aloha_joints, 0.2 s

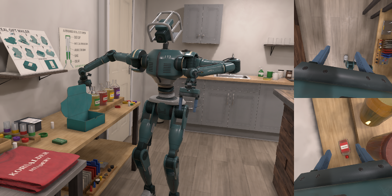R joints 73 112 -110 68 90 -73 126, 21 -758 139, -41 -8 -91, -22 98 1, 74. L joints 102 72 -109 116 81 -73 45, 437 329 221, 21 0 -98, -1 -100 0, 76. Torso joints 437. Base. Camera 1818 753 574, -88 -44 -20, -45 89 4
[1.777, 1.255, -1.902, 2.022, 1.415, -1.268, 0.777, 0.69, 1.266, 1.948, -1.929, 1.182, 1.565, -1.266, 2.192, 0.67, 0.437, 0.000, 0.000, 0.000]

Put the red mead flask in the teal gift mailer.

[1.777, 1.255, -1.902, 2.022, 1.415, -1.269, 0.778, 0.69, 1.345, 1.865, -2.143, 1.106, 1.631, -1.140, 2.199, 0.67, 0.437, 0.000, 0.000, 0.000]
